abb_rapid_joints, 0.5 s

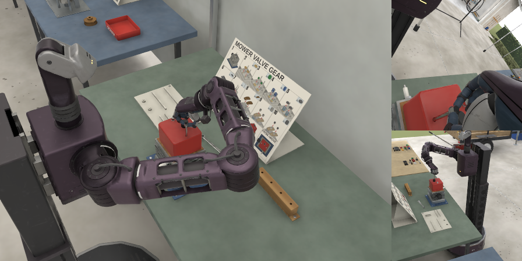R joints 101 35 -92 108 131 -65 -60, 380 8 253, 4 8 -100, -57 82 4, 3, tips 15 27 91, 16 47 92, 5 37 57, -9 35 51, -18 34 46. Torso joints 654. Base. Camera -36 -748 1080, 37 61 -70, 86 -51 1
MoveAbsJ [101.5,35.1,-92.3,107.9,130.9,-65.2,-60.0], vmax, fine, tool0;
g_MoveTo 2.5;
Set_thumb [15.4,26.8,90.6];
Set_index [15.6,47.2,91.8];
Set_middle [5.2,36.8,57.1];
Set_ring [-8.5,34.8,50.7];
Set_little [-18.1,33.8,46.2];
Set_torso [653.8];
Set_base [0.0,0.0,0.0];

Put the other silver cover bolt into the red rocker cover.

MoveAbsJ [98.4,35.6,-95.3,109.4,127.5,-61.1,-61.9], vmax, fine, tool0;
g_MoveTo 0.0;
Set_thumb [16.7,31.9,88.6];
Set_index [16.1,42.3,89.0];
Set_middle [5.2,36.9,56.5];
Set_little [-17.8,33.8,46.3];
Set_torso [652.1];
Set_base [0.1,0.0,0.0];
